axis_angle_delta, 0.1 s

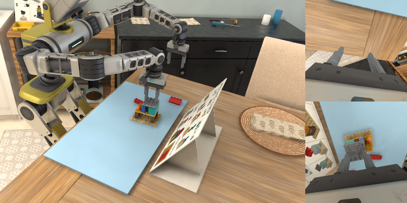R 486 3 131, 0 -1 -100, -100 -3 0, 38. L 487 383 132, 0 0 -100, -99 13 0, 73. Base. Camera 796 -969 835, -24 78 -58, 93 35 8

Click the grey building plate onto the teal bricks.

right position: 0.0 0.0 -0.2
left position: 0.0 0.0 0.0
base: 0.0 0.0 0.0
